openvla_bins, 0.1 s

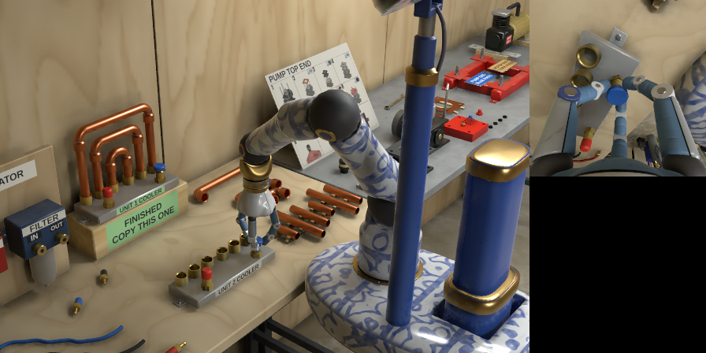R -20 157 1829, 0 88 47, 72 32 -61, 24, tips 0 -21 146, 20 5 146, -13 14 147. Base. Camera 1053, 0 -88 -47

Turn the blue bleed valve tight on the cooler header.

128 121 125 127 123 124 86 128 121 128 133 132 128 121 130 128 128 128 128
